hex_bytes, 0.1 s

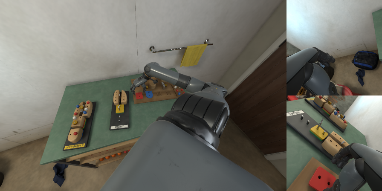R -33 557 508, 0 100 0, -99 0 -15, 63, tips 17 7 124, 27 86 125, 6 86 124, -13 40 66. L -559 274 -204, 0 100 0, 79 0 -61, 96, tips 17 13 122, 29 -106 123, 6 -107 125, -18 -107 121. Base. Head -52 50. Camera 630, 0 77 64, 100 0 0

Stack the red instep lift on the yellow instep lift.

7FD7FE8678168067E2574800800800800800800800800800800800800800800800800800800000800800800800800800800800800800800800800800800800800
